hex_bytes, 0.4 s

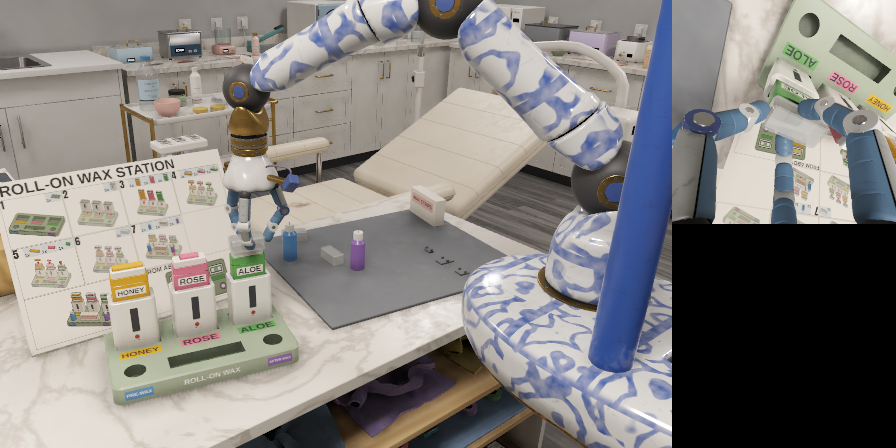R -136 433 951, 0 100 -1, -93 0 -38, 29, tips 0 -23 146, 21 11 146, -19 11 146. Base. Camera 622, 0 39 92, 100 -1 0

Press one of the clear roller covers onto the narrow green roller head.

7FE7FC83F800800800E5C8008008007F58007F380180F807800800800
